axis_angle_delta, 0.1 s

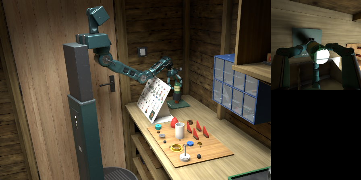R 689 -94 968, 11 -35 -93, -73 -66 16, 61, tips 0 -38 152, 34 20 153, -33 19 152. Base. Camera -713 -1531 1627, 53 78 -32, 81 -58 -5

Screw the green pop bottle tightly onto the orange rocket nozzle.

position: 0.0 0.0 -0.1; gripper: 5.6; thumb: 0.0 0.5 0.0; index: 0.1 0.1 -0.1; middle: 0.4 -0.2 0.0
base: 0.0 0.0 0.0
